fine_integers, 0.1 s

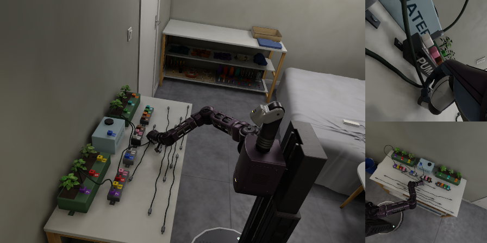R 580 -384 8, 16 -44 -88, 83 -43 36, 0, tips 15 30 90, 16 45 91, 6 37 61, -9 34 54, -18 33 48. Base. Camera 371 905 1075, 2 -82 -57, -99 -11 12
57961,-38432,764,23123,13125,-1148,0,1469,2973,9004,1580,4462,9127,555,3678,6086,-853,3403,5409,-1797,3304,4840,0,0,0

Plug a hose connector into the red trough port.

57984,-38426,878,23123,13124,-1148,0,1744,4692,7974,1948,2951,8066,555,3678,5786,-855,3402,5217,-1697,3303,4640,1,8,1
